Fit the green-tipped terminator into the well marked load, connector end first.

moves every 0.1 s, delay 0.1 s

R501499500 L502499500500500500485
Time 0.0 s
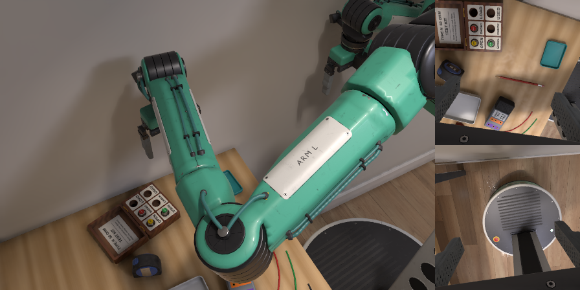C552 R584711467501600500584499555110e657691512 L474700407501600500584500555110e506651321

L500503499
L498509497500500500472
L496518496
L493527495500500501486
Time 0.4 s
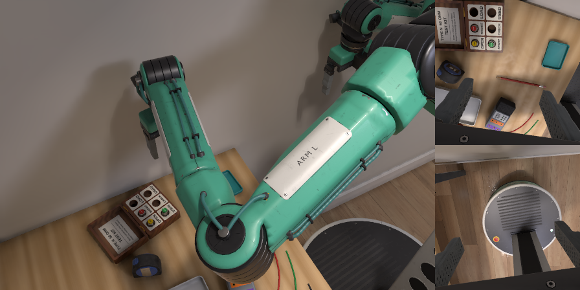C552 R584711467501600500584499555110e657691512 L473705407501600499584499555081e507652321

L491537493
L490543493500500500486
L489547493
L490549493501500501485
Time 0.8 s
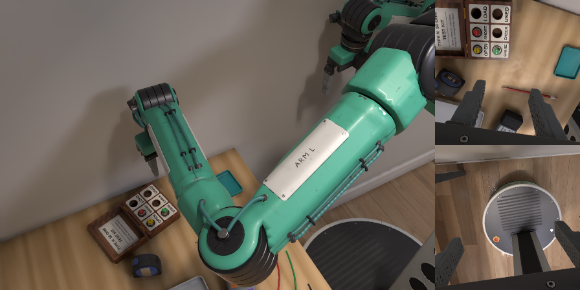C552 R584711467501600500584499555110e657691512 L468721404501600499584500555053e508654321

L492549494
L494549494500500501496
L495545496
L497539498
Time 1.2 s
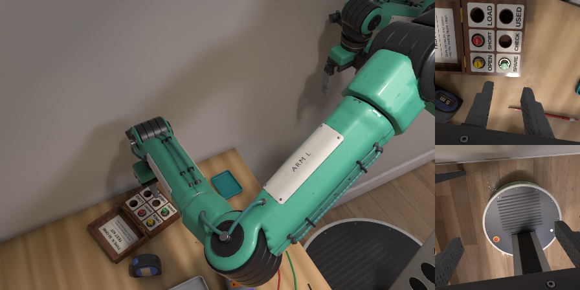C552 R584711467501600500584499555110e657691512 L464746402501600499584500555034e511666326

L499530499501500501500
L501521499
L501511499
hold
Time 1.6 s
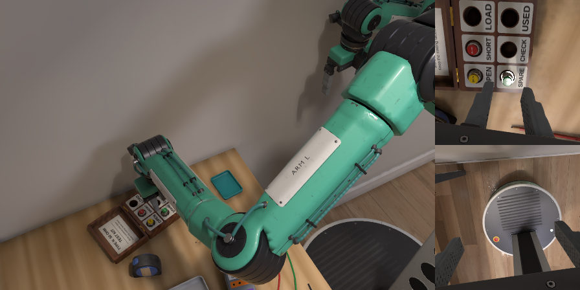C552 R584711467501600500584499555110e657691512 L464757401500600500584500555034e513671328

hold
hold
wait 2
L502497499
L503497499
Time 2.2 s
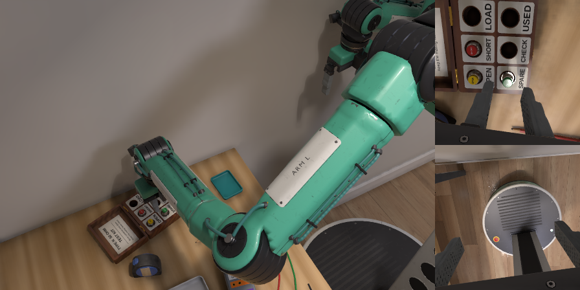C552 R584711467501600500584499555110e657691512 L463757401500600500584500555034e513671328

hold
hold
L501500500
L500505501
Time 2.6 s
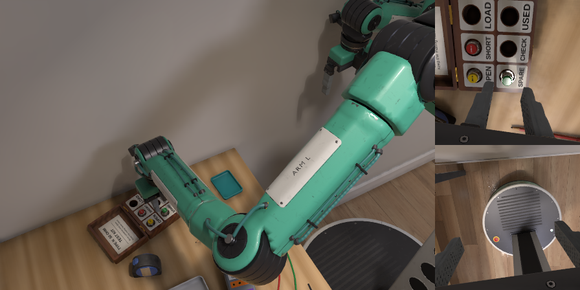C552 R584711467501600500584499555110e657691512 L464756401500600500584500555034e513671328

L500511501
L500515500
L501517500
L501514500
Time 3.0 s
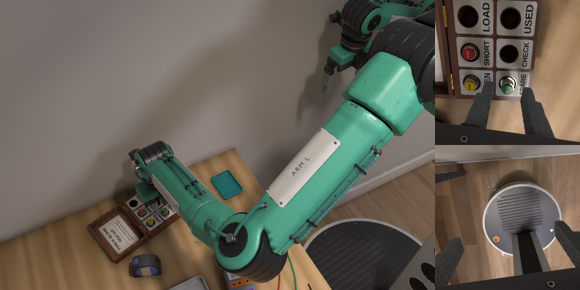C552 R584711467501600500584499555110e657691512 L463762402500600500584500555034e514674330

L501508500
L502504499
hold
hold
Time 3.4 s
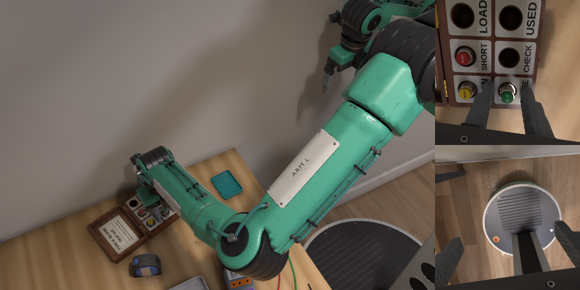C552 R584711467501600500584499555110e657691512 L463766402500600500584500555034e515676332

L501498500500500500466
hold
hold
hold
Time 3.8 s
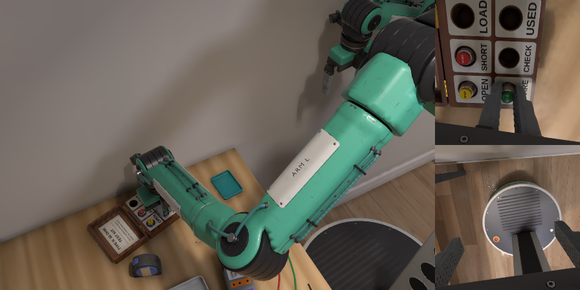C552 R584711467501600500584499555110e657691512 L463766402500600500584500555015e515676332

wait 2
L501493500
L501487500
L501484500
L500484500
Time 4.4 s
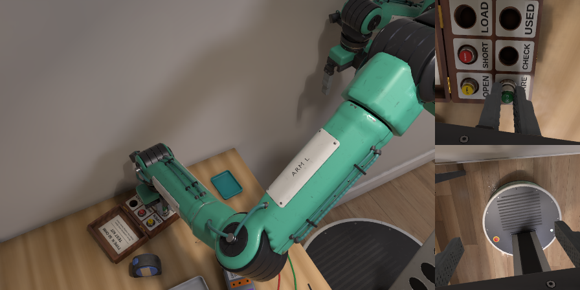C552 R584711467501600500584499555110e657691512 L463763402500600500584500555015e514675331

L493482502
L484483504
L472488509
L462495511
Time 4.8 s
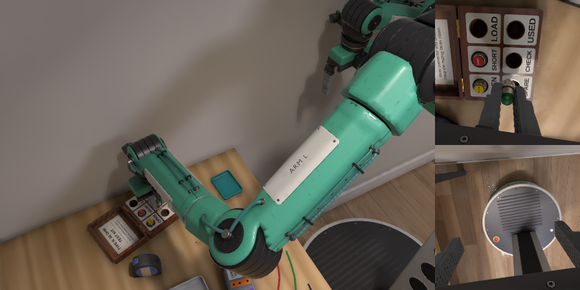C552 R584711467501600500584499555110e657691512 L458756403500600500584500555015e512672331

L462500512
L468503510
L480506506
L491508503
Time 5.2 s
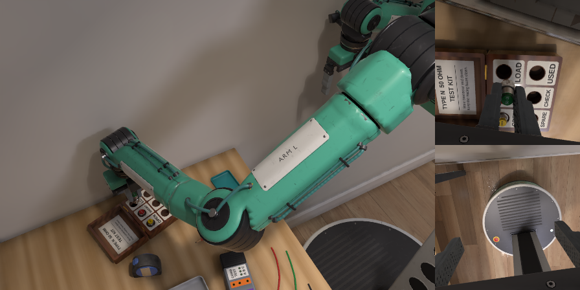C552 R584711467501600500584499555110e657691512 L442757409501600500584499555015e506675344

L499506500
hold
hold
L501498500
